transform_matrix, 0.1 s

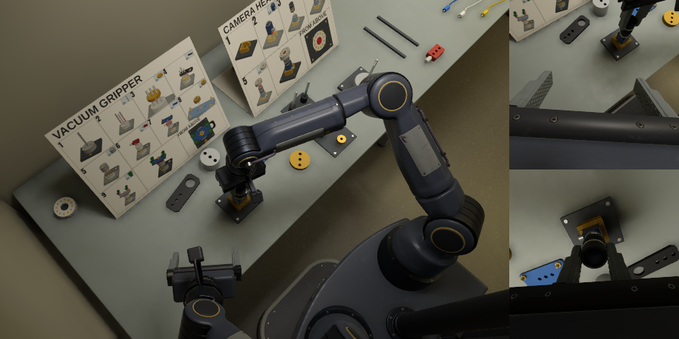R 487 56 103, 0 0 -100, 28 96 0, 32. L 392 250 218, 51 -43 -74, -64 -76 1, 110. Base. Camera 221 344 1064, 26 -33 -91, -70 -71 6
right matrix: -0.959 0.284 -0.001 0.487 0.284 0.959 0.001 0.056 0.001 0.001 -1.000 0.103; gripper: 0.032
left matrix: 0.570 -0.645 0.509 0.392 -0.476 -0.764 -0.435 0.250 0.669 0.006 -0.743 0.218; gripper: 0.110
base: 0.000 0.000 0.000

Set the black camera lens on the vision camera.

right matrix: -0.959 0.285 -0.001 0.487 0.285 0.959 0.001 0.056 0.001 0.000 -1.000 0.098; gripper: 0.022
left matrix: 0.570 -0.645 0.509 0.392 -0.477 -0.764 -0.434 0.251 0.669 0.005 -0.743 0.218
